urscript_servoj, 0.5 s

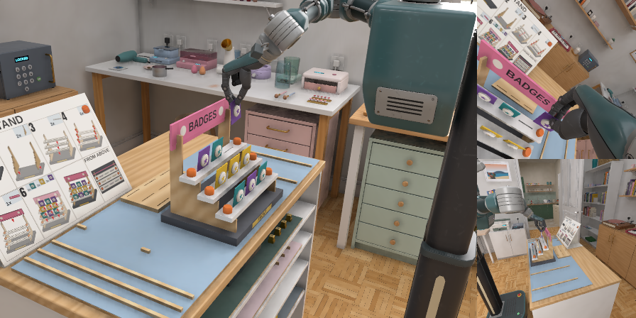R joints 100 43 -105 133 48 -86 93, 464 -73 290, 8 -10 -99, 100 2 8, 0, tips 15 40 123, 24 53 125, 6 53 124, -10 43 56, -22 42 50. Torso joints 814. Base. Camera -57 938 624, 41 -82 -40, -89 -46 4
servoj([1.7523, 0.7431, -1.8283, 2.3258, 0.8429, -1.4980, 1.6157])
rq_move(255)
set_thumb([0.015, 0.040, 0.123])
set_index([0.024, 0.053, 0.125])
set_middle([0.006, 0.053, 0.124])
set_ring([-0.010, 0.043, 0.056])
set_little([-0.022, 0.042, 0.050])
set_torso([0.814])
set_base([0.000, 0.000, 0.0000])

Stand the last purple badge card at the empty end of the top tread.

servoj([1.5845, 0.6722, -1.9662, 2.3179, 0.4682, -1.5383, 1.7675])
set_thumb([0.015, 0.050, 0.120])
set_index([0.022, 0.047, 0.123])
set_middle([0.006, 0.048, 0.122])
set_little([-0.021, 0.042, 0.050])
set_base([0.000, 0.000, 0.0001])
